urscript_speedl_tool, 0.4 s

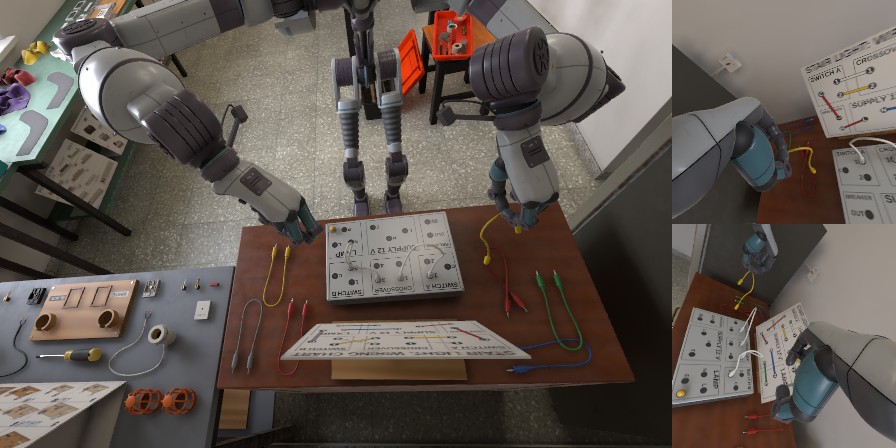R -167 505 273, -1 99 -15, 85 -7 -52, 23, tips 24 28 134, 25 89 135, 8 54 93. L 234 534 301, 2 100 0, -41 1 91, 0, tips 24 -49 134, 28 -65 136, 9 -56 79. Base. Camera 799, -14 86 49, 99 16 0

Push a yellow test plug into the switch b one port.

speedl(in_tool([0.040, -0.017, 0.058, -0.27, -0.45, -0.43]), a=5) # right
rq_move(195) # right
set_thumb([0.000, 0.000, 0.000]) # right
set_index([0.000, 0.000, 0.000]) # right
set_middle([0.000, 0.000, 0.000]) # right
speedl(in_tool([0.123, 0.094, -0.024, -0.01, -0.07, -0.10]), a=5) # left
rq_move(255) # left
set_thumb([0.000, 0.000, 0.000]) # left
set_index([0.000, 0.000, 0.000]) # left
set_middle([0.000, 0.000, 0.000]) # left
set_base([0.000, 0.000, 0.000])
